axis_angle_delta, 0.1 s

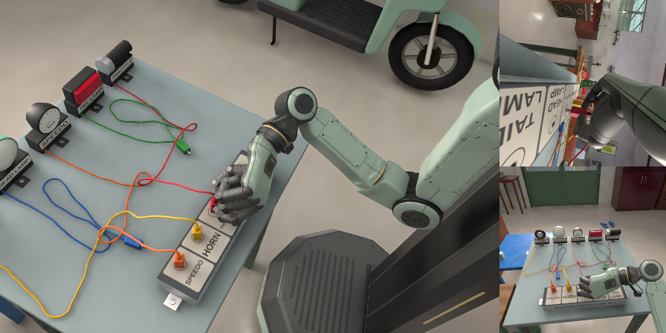R 487 151 83, 75 42 -50, -43 90 11, 4, tips 22 39 129, 24 70 131, 8 54 76, -14 52 68. Base. Camera 407 545 827, 3 -56 -83, -96 -24 13

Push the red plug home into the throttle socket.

position: 0.1 0.0 -0.4; gripper: 0.0; thumb: 0.3 1.8 -1.0; index: 0.4 -1.9 -1.2; middle: 0.0 0.0 0.0; ring: 0.0 -0.1 0.0
base: 0.0 0.0 0.0
